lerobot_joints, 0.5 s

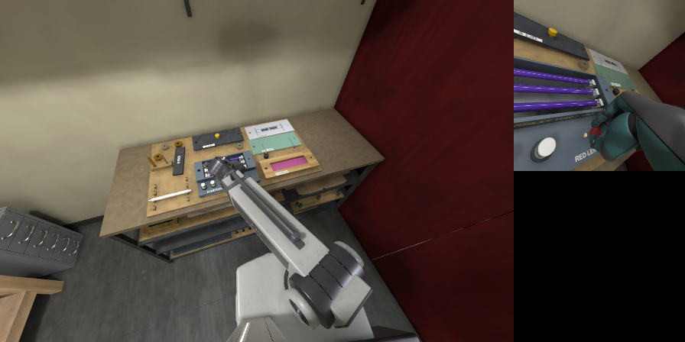R joints -33 82 31 -36 -70 77, 570 229 911, -1 0 -100, 82 -57 -1, 9, tips 14 35 121, 23 59 122, 6 60 123, -8 28 65, -17 31 57. Torso joints 686. Base. Camera 27 165 1658, 60 -6 -80, -9 -100 0
{"j1.pos": -33.3, "j2.pos": 81.7, "j3.pos": 31.2, "j4.pos": -35.8, "j5.pos": -70.3, "j6.pos": 76.8, "grip.pos": 10, "thumb_x.pos": 14.4, "thumb_y.pos": 35.4, "thumb_z.pos": 121.4, "index_x.pos": 23.5, "index_y.pos": 58.7, "index_z.pos": 122.1, "middle_x.pos": 6.1, "middle_y.pos": 60.3, "middle_z.pos": 122.6, "ring_x.pos": -7.7, "ring_y.pos": 28.4, "ring_z.pos": 64.9, "little_x.pos": -16.8, "little_y.pos": 30.5, "little_z.pos": 57.0, "t1.pos": 686.4, "forward.pos": 0.0, "left.pos": 0.0, "turn_left.pos": 0.0}

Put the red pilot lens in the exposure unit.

{"j1.pos": -33.3, "j2.pos": 80.2, "j3.pos": 31.0, "j4.pos": -35.7, "j5.pos": -68.3, "j6.pos": 77.0, "grip.pos": 0, "thumb_x.pos": 14.9, "thumb_y.pos": 51.4, "thumb_z.pos": 114.5, "index_x.pos": 22.1, "index_y.pos": 52.0, "index_z.pos": 120.1, "middle_x.pos": 5.7, "middle_y.pos": 51.8, "middle_z.pos": 119.0, "ring_x.pos": -7.9, "ring_y.pos": 28.5, "ring_z.pos": 63.2, "little_x.pos": -16.0, "little_y.pos": 30.5, "little_z.pos": 58.5, "t1.pos": 686.4, "forward.pos": -0.1, "left.pos": 0.0, "turn_left.pos": 0.0}
